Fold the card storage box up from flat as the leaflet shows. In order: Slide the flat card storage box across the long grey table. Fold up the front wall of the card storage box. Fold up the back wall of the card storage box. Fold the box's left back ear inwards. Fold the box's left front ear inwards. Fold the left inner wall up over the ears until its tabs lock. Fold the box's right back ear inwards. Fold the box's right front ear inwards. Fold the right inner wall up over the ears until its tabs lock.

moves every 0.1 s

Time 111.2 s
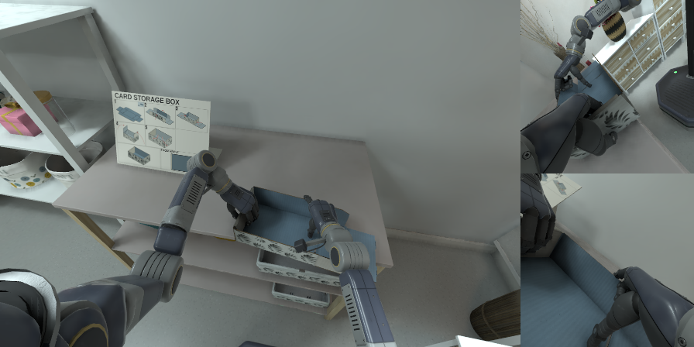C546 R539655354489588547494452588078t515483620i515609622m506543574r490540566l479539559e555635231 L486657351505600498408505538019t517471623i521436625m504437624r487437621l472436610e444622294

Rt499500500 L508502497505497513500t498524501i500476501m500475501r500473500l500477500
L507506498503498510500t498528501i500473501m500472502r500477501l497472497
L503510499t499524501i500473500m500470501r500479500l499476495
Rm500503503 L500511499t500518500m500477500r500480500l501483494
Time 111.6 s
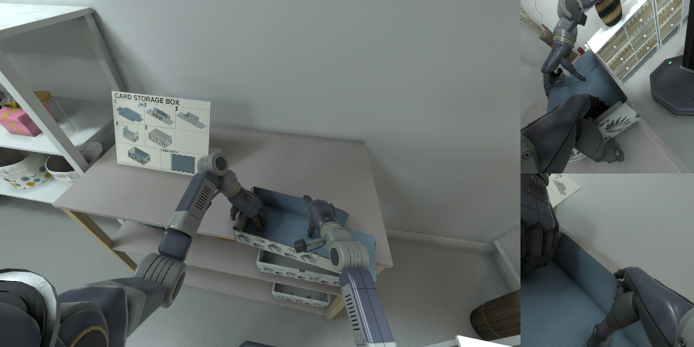C546 R539655354489588547494452588078t514483620i515609622m506543574r490540566l479539559e555635231 L487660350493600502407493535083t515503625i521401626m504407626r487407622l470404606e445623293

Ri500483505 L500511500t500513498l502490496
R499509499t500501500 L501512499i500496499m500485499r500491499
R499500499i501482505 L501512499m499481499r500495499l500497498
R500487500 Lm499479499l500498499
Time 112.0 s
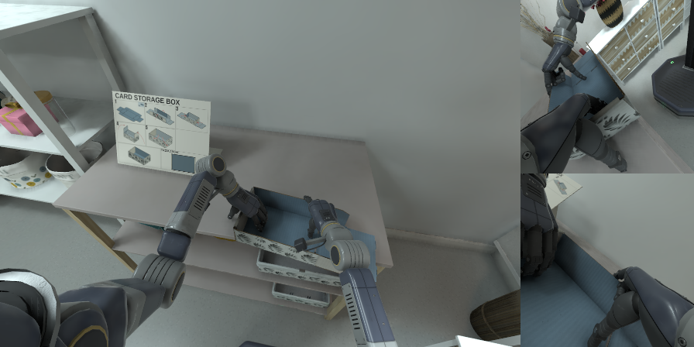C546 R539653353488589545494454589076t514483620i515605623m506543574r490540566l479539559e555635232 L487661351496600502407495535096t515512623i521396625m505405624r487394621l472397603e445624292

R500472500t501503503 Lm498478499
R509462501499501501500t501504503 L502510497500500503500m498476499
R526459502499505502500i500506499m500499499 Lm498483499
R540463507500505502500i499512498m500498498
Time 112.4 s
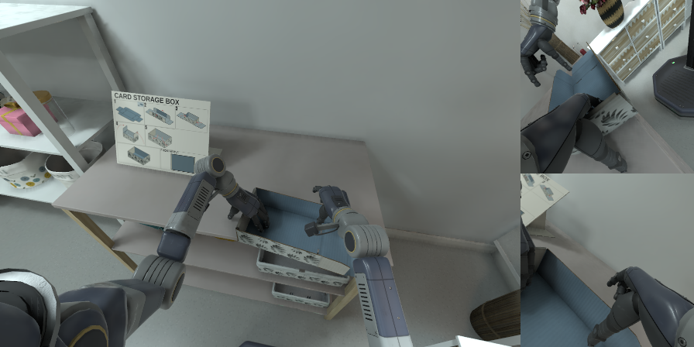C546 R546637354489589544499455590068t515488623i516595626m506545576r490540566l479539559e558635236 L488661351497600502406496535096t515512623i521395624m504382623r487393621l472396602e445624292

R548472515501500502500i499512497 Li500499500m499497501
R548486526502496502500i500507498 Lm499503502
R542502536502494502500 Lm500508503
R529507532502496502500 Lm500511504
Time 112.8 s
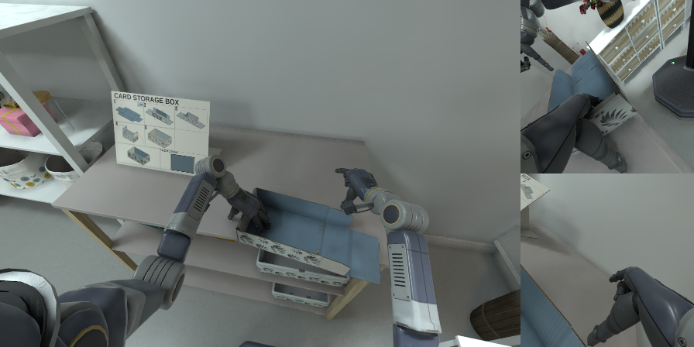C546 R565633367484588545495454588072t515488623i516605624m506544575r490540566l479539559e567632249 L488661350497600502406496535096t515512623i521394624m503378622r487393621l472396602e445624291

R513504515i500501500 Lm500514504
Lm500516505
R499500499 Lm500519505
Lm501520505
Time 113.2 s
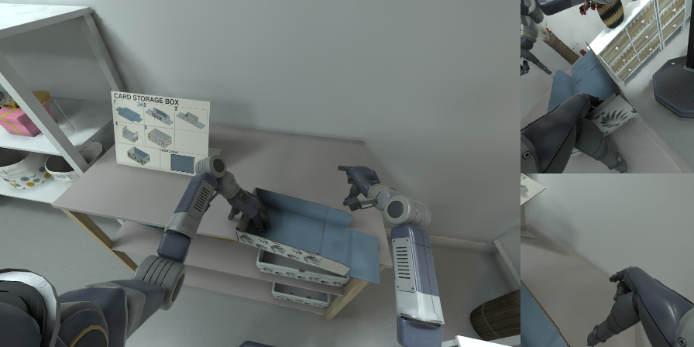C546 R567633369483587546495453588072t515488623i516606624m506544575r490540566l479539559e570631252 L488661350497600502407496535096t515512623i521395624m503381622r487393621l472396602e445624291

Lm502522505
L498508499m502524504
Li500498499m501525504
Lm501525504
Ri501500500m500499504r500500501 Lm501524504
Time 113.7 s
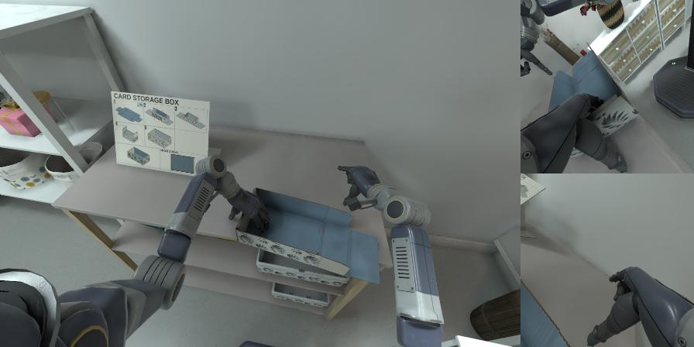C546 R567633369483587546495453588072t515488623i516606624m506544575r490540566l479539559e569631252 L488661350498600502407497535096t515512623i521394624m504390624r487393621l472396602e445624291

Ri502500500m499501520r500498512l501499504 Lm501523504
Ri504500500m498522541r499508537l501501526 Li500500501
Ri505502500m498555544r497541553l497524546
Rm499554529r498564542l492558540
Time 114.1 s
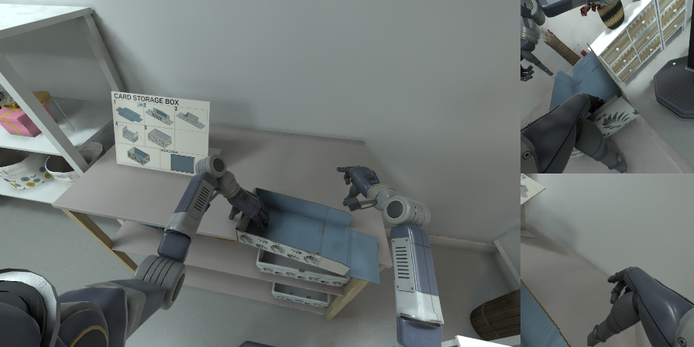C546 R567634369483587546495453588080t515488623i519602625m504563616r489548604l479539586e569631252 L488661350498600502407497535096t515512623i521393624m505397625r487393621l472396602e445624292

Rm500537509r499557518l492560518
Rm500519500r500527502l495540498 Lm500514503
Rr500512498l500518494 Lm500513503
hold
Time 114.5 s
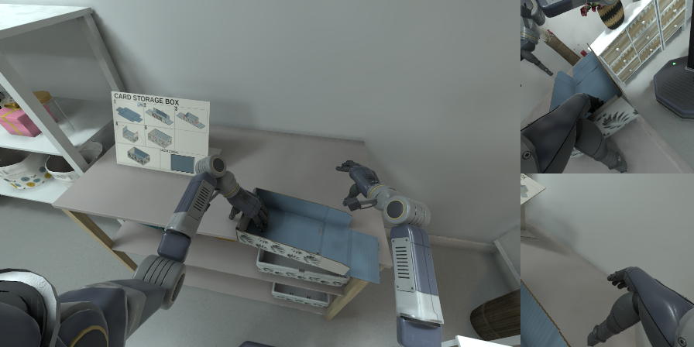C546 R567634369483587546495453588096t515488623i521605625m504605625r488603623l471600604e570631252 L488660350498600502407497536096t515512623i521395625m505397625r487393621l472396602e445624292

Rl501504498 Lm500512503
Lm499511503
hold
Lm499510503
hold
Lm499509503
Lm499509502
Lm499508502
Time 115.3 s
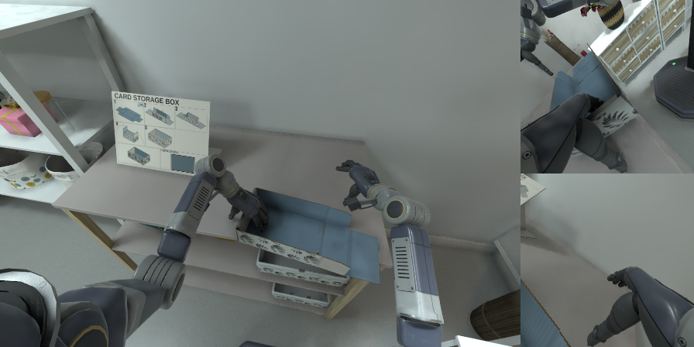C546 R567634369483587546495453588096t515488623i521605625m504607625r487607622l472604602e570631252 L488660350498600502407497536096t515512623i521395625m504396626r487393621l472396602e445624292

R502500499 L497512499
R507500496 L497513499m499507502
R508508495
R504522497 L497513499
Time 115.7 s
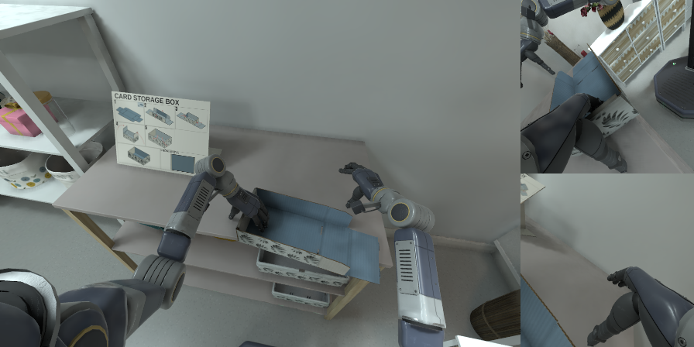C546 R570636368483587546495453588096t515488623i521605624m504607625r487607622l472604602e570632251 L488661351498600502407498536096t515512623i521395625m504396625r487393621l472396602e445624292

R500531500 Lm499506503
R499533501
R497526493500499500500 Lm499505503
R493515481501497500500 Lm498505503
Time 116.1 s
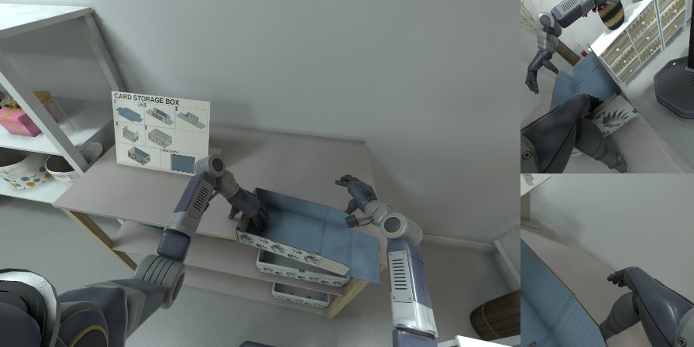C546 R569648365482587546494452588096t515488623i521605624m504607625r487607622l472604602e567633247 L488661351499600502407498536096t515512623i521395625m505395625r487393621l472396602e445624292

R487506474503491501500
R483501473505485503500
R480498476507482504500 L498513498m498505503
R477496480507481505500
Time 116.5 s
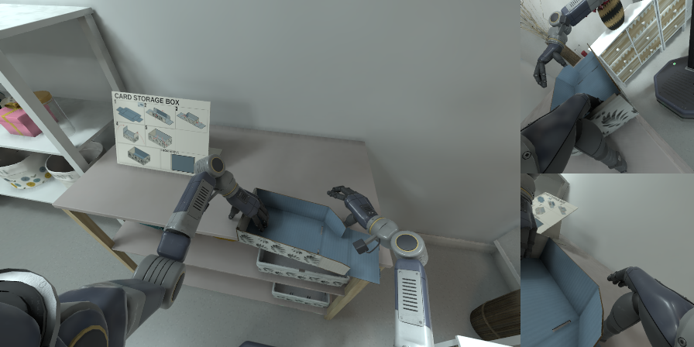C546 R560648354468582548477444580096t514488623i521605624m504607625r487607622l472604602e561635239 L488661351499600502407498536096t515512623i521395625m504395625r487393621l472396602e445624292

R474497485506482505500 Lm498504503
R472498490505485504500
R469499497503490503500t502499500 Lm498504502
R468499505
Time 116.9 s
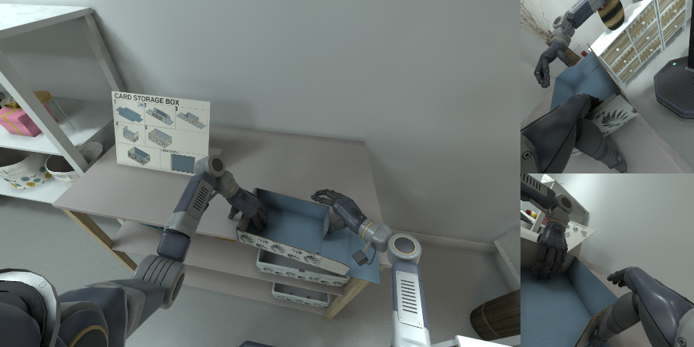C546 R547647351455577546466438570096t513487623i521605624m504607625r487607622l472604602e560635238 L488661351499600502407498536096t515512623i521395625m504395625r487393621l472396602e445624292

R470500512500499500500t503499500 Lm498503502
R475500519
R481501525t503501501e516496518
R487501529 Lm498503503
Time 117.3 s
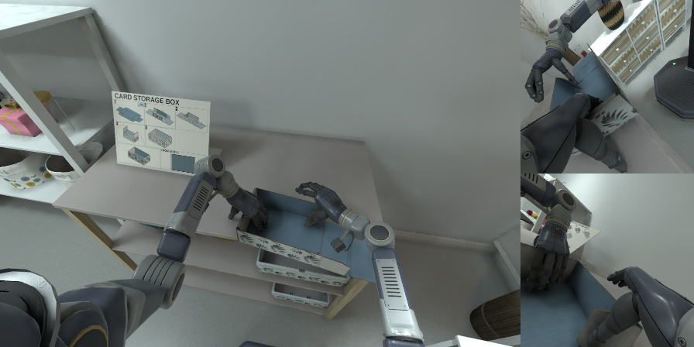C546 R537647360455577545465438570096t516486622i521605624m504607625r487607622l472604602e564634243 L488661351499600502407498536096t515512623i521395625m504394625r487393621l472396602e445624292

R495500526t502503501
R498500515t501503501
R503500498t500503501
R507500480t499503501 Lm497502502
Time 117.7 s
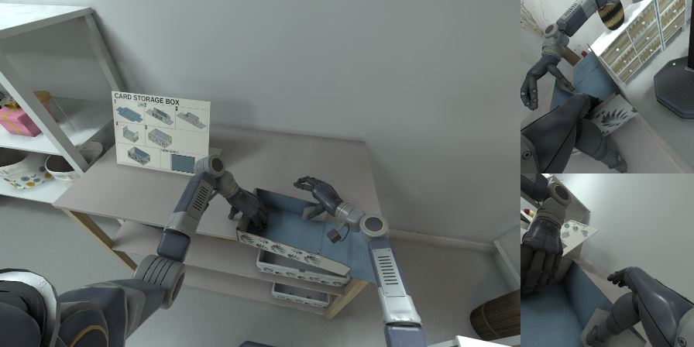C546 R537647363455577545465438570096t518488623i521605624m504607625r487607622l472604602e568633248 L488661351499600502407498536096t515512623i521395625m504394625r487393621l472396602e445624292

R513500470500500500500t498502501
R518499470
R523500475t498500500
R528501481t499499500
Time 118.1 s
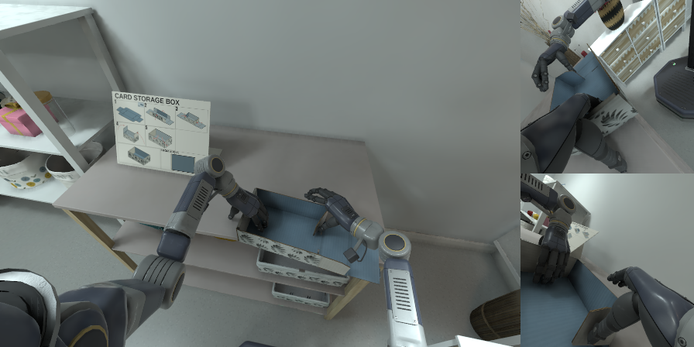C546 R545647351455577545465438570096t516489623i521605624m504607625r487607622l472604602e561635239 L488661351499600502407498536096t515512623i521395625m504394625r487393621l472396602e445624292

R532500477
R532499466
R529500457
R524500453499501500500
